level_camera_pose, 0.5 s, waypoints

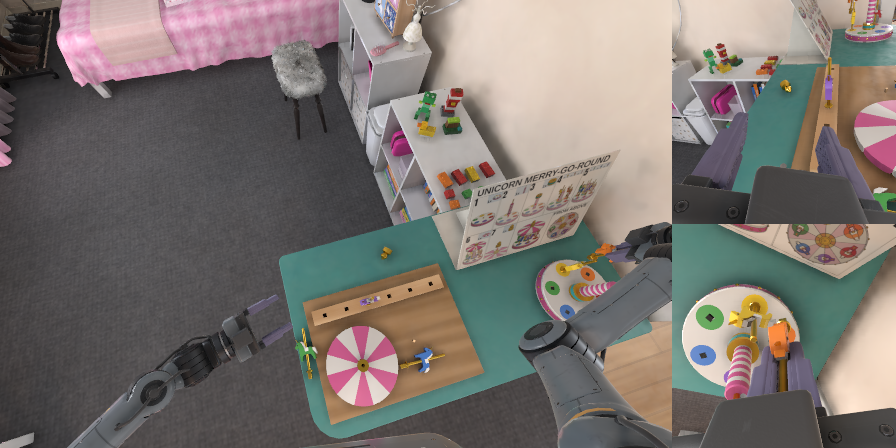R 714 677 182, 10 99 9, 65 -13 75, 12. L -135 700 40, 83 20 52, 45 31 -84, 66. Base. Head -6 69. Camera 861, 0 93 36, 100 0 0
R678669296510599509565487575012 L466675260583520552545531416066 B500500500 E500500

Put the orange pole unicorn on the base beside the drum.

R690682290501600502566498575000
